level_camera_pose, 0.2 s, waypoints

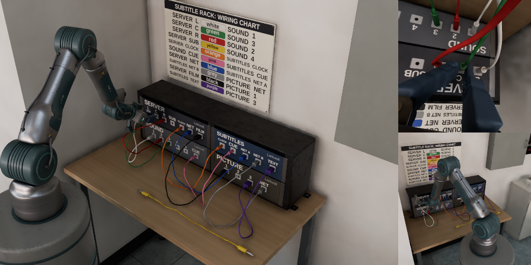R -226 991 1766, 45 54 71, -78 -15 61, 13. Base. Camera 1170, 0 52 85, 100 1 0
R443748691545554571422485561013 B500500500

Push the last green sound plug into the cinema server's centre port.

R445747694545554571422485560008 B500499500
